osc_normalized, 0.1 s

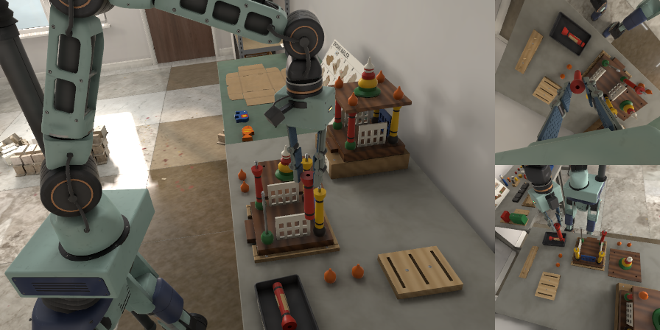R 494 74 308, 2 0 -100, -90 45 -2, 30. Base. Camera 471 -565 765, -13 82 -55, 99 9 -10

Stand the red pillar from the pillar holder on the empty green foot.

[-0.119, 0.118, 0.021, -0.006, 0.002, -0.080, 0.70, 0.000, 0.000, 0.000]
